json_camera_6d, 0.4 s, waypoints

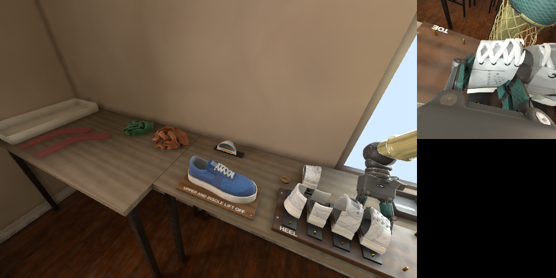R 510 264 548, -33 92 -21, -90 -24 36, 55. Camera 565, 0 -84 -55
{"arm": {"position": [0.510, 0.264, 0.548], "rotation": [-0.283, -0.314, -0.907, -0.900, -0.241, 0.364], "gripper": 0.055}}

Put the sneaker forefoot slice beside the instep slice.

{"arm": {"position": [0.504, 0.147, 0.490], "rotation": [-0.119, -0.277, -0.953, -0.982, -0.107, 0.154], "gripper": 0.056}}
